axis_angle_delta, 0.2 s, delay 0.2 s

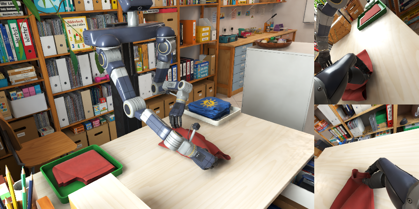R 664 -82 52, -14 82 -55, 96 -3 -29, 0, tips 14 40 125, 20 52 126, 6 52 128, -13 47 122, -28 49 110. L 313 28 55, 0 0 -100, -25 97 0, 0, tips 13 -41 124, 17 -56 125, 4 -55 126, -13 -49 122, -28 -51 109. Base. Camera 1190 -886 717, -69 62 -38, 68 73 -5

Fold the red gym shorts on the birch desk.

right position: 0.0 0.0 0.0; thumb: 0.5 3.4 -1.7; index: 0.0 -2.0 -0.9; middle: -0.1 -1.4 -0.8; ring: 0.0 0.0 0.0; little: 0.0 0.0 0.0
left position: 1.1 1.2 4.2; rotation: 0.02 0.00 -1.00 4.6; thumb: 0.7 -3.3 -1.7; index: 0.3 1.8 -0.8; middle: 0.1 1.0 -0.5; ring: 0.0 0.0 0.1; little: 0.0 0.0 0.0
base: 0.0 0.0 0.0
